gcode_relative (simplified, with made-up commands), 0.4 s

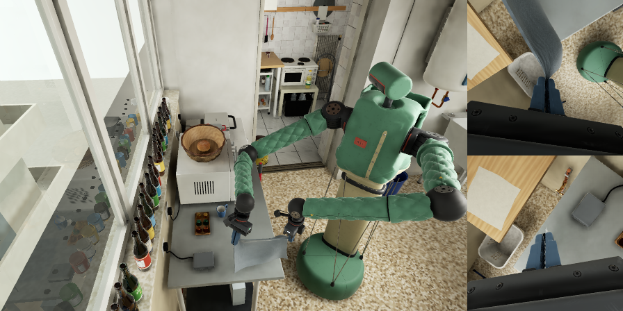R 935 -281 278, 33 2 -94, 5 -100 0, 4. L 753 -88 279, 0 -1 -100, -100 -2 0, 4. Camera 1555 210 1379, -62 -50 -61, -64 77 1

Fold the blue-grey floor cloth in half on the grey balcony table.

T1 G91 G1 X-23.8 Y-22.6 Z-37.6 A0.0 B0.0 C0.0 S6.3
T2 G91 G1 X-17.7 Y-17.6 Z-41.0 A0.0 B0.0 C0.0 S0.0
